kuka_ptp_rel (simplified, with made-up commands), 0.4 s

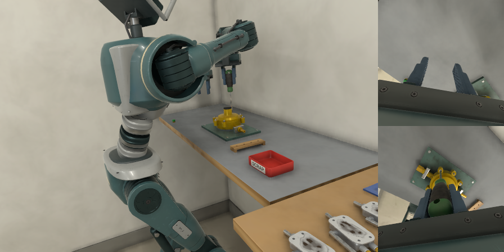R joints 103 -11 -91 58 -77 95 -151, 464 121 212, -1 -2 -100, 65 -76 1, 32. L joints 90 65 -88 88 90 -92 53, 483 402 135, 1 0 -100, 50 -87 0, 50. Torso joints 404. Base. Camera -234 -866 380, 41 87 -29, 88 -45 -11

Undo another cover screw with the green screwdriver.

R: PTP_REL {A1 1.12, A2 -0.18, A3 0.71, A4 -0.70, A5 0.58, A6 1.06, A7 0.94}
R: GRIP(0.0)
L: PTP_REL {A1 0.05, A2 0.12, A3 0.02, A4 0.23, A5 -0.01, A6 -0.03, A7 0.11}
